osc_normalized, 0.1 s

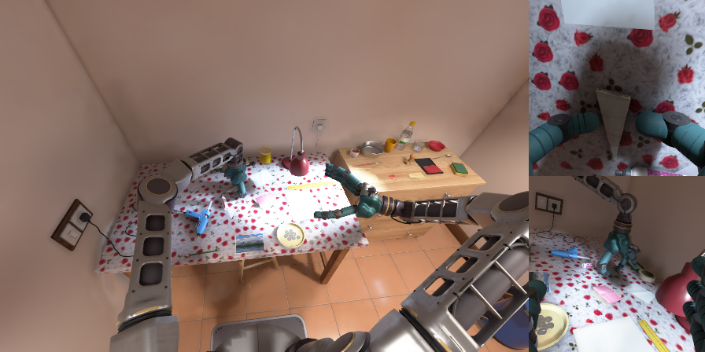R 654 -358 973, 47 88 -7, 86 -43 29, 202, tips 0 -119 232, 37 116 235, 0 116 235, -37 116 235. L 911 68 753, 11 4 -99, -92 -38 -12, 46, tips 0 39 208, 37 -164 207, 0 -35 211, -37 -164 207. Camera 58 -12 1730, 69 -7 -72, -10 -99 0

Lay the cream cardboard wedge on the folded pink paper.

[0.000, 0.000, 0.000, 0.000, 0.000, 0.000, -1.00, 0.000, 0.000, 0.000, 0.000, 0.000, 0.000, 0.000, 0.000, 0.000, 0.000, 0.000, 0.000, 0.012, -0.002, -0.008, 0.003, 0.002, 0.014, 0.54, 0.000, 0.000, 0.000, 0.000, 0.000, 0.000, 0.000, 0.000, 0.000, 0.000, 0.000, 0.000]
